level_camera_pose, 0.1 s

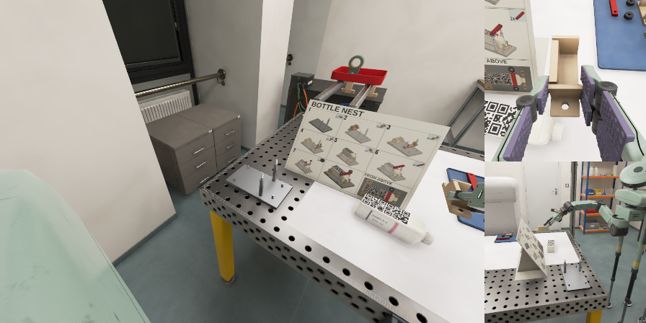R 542 331 291, 44 64 64, 83 0 -56, 35. Base. Head 39 37. Camera 499, 0 60 80, 100 0 0
R635583323544564564583500444035 B500500500 E500500

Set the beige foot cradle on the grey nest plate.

R622580325543564564583500444027
